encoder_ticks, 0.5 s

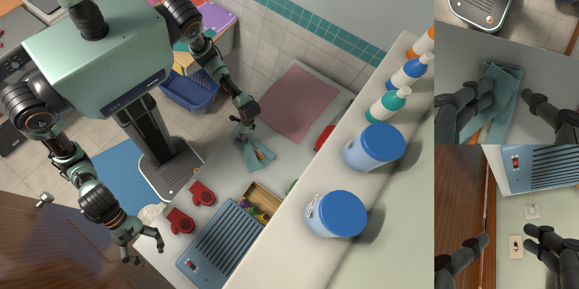R joints -4 12 137 7 -83 -81, 511 -260 1211, 77 0 -64, 0 100 0, 45, tips 0 -32 145, 12 31 146, -12 30 146. L joints -18 22 104 21 -85 -63, 321 340 905, 0 0 -100, -38 93 0, 38, tips 0 28 145, 12 -26 147, -12 -27 147. Torso joints 938. Base. Camera 617 -85 2033, -28 24 -93, 65 76 0
2007,2183,3605,2129,1107,1123,45,0,-32,145,12,31,146,-12,30,146,1848,2295,3227,2284,1079,1335,38,0,28,145,12,-26,147,-12,-27,147,938,0,0,2048

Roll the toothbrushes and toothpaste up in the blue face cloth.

2007,2184,3604,2129,1107,1123,45,0,-32,145,12,31,147,-12,31,146,1909,2275,3247,2269,998,1196,38,0,29,146,12,-27,147,-12,-27,147,938,0,0,2048
